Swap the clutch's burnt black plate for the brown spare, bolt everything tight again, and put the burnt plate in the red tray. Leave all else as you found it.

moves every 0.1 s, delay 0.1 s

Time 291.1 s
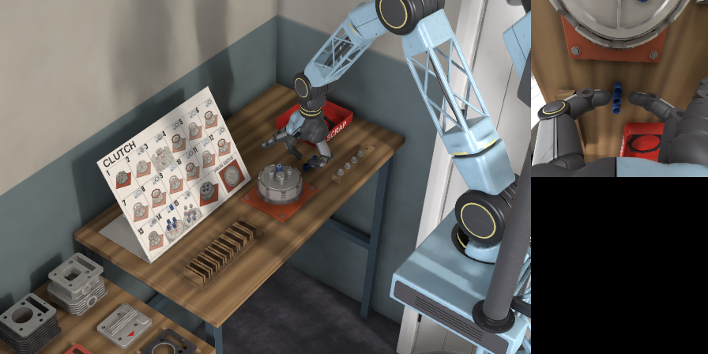C541 R533868699497600503421495561026t500474658i530625657m500524660r470625657e581708639

R501513500
R500511499e494506503
R500508499e495504502
R500504500e497502501
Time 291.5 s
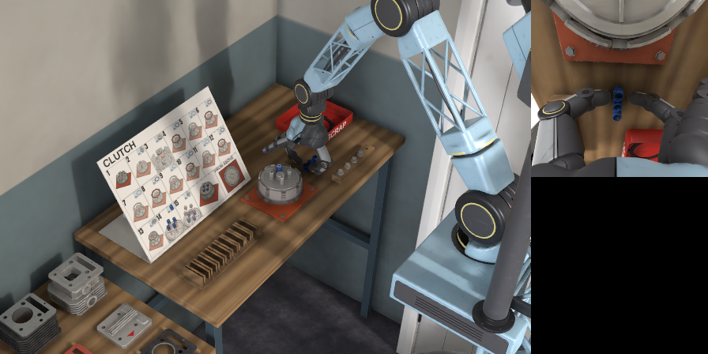C541 R534873699497600503421496561026t500474658i530625657m500524660r470625657e579711641

Re499501501
hold
hold
Rt500503500m500497500
Rt500505500m500495500
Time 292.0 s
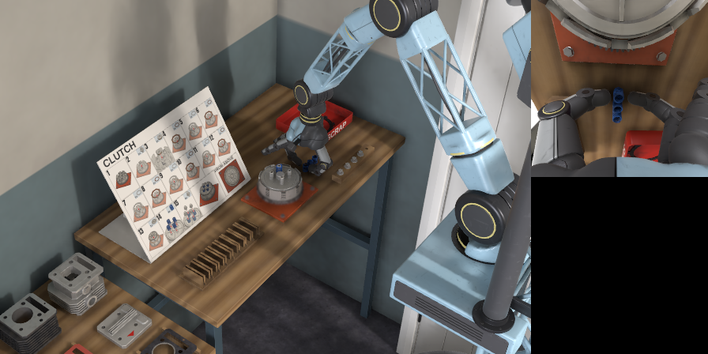C541 R534874699497600503421495561026t500474658i530625657m500523660r470625657e578711642

Rm500495500
Rt500504500m500495500
Rt500503500m500495500
Rt500503500m500495500
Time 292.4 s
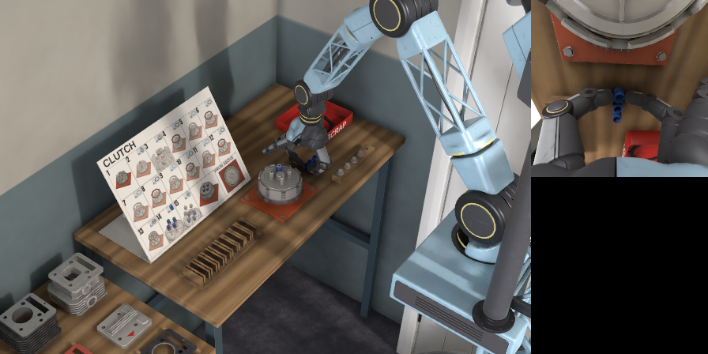C541 R534874699497600503421495561016t500479658i530625657m500518660r470625657e578711642

Rt500499499m500499499
Rt500501499i500498502m500497498r500496503
Rt500502498i500493506m500494496r500493506
Ri500492507r500493506
R500499500t500504498i500492507m500494497r500492506
